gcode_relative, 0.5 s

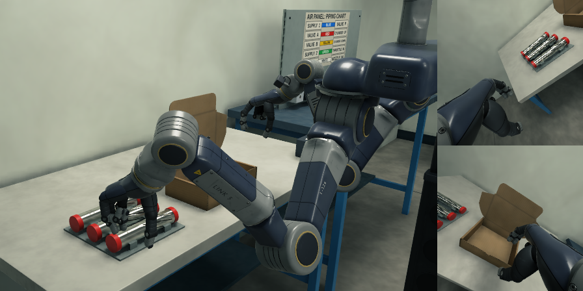R 448 -21 232, 12 15 -98, 99 0 12, 62, tips 15 8 124, 23 84 126, 6 86 125, -10 40 66, -21 39 60. L 289 605 199, 1 0 -100, -100 0 -1, 63, tips 15 -7 125, 23 -84 126, 6 -86 125, -10 -40 66, -21 -39 60. Base. Camera -277 1097 610, 58 -75 -31, -78 -62 4

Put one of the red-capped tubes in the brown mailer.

T1 G91 G1 X31.9 Y-101.3 Z-21.7 A11.7 B-10.3 C-0.3 S37.9
T1 M100 (thumb) 1.0 14.6 -0.9
T1 M100 (index) 0.0 -7.6 -0.8
T1 M100 (middle) 0.2 -8.6 -0.9
T1 M100 (ring) 0.5 0.2 -2.6
T1 M100 (little) -0.3 0.0 -1.9
T2 G91 G1 X79.8 Y-79.5 Z-42.9 A-0.2 B-1.6 C0.1 S54.0
T2 M100 (thumb) 0.0 -2.2 0.1
T2 M100 (index) 0.0 0.7 0.1
T2 M100 (middle) -0.1 1.7 0.1
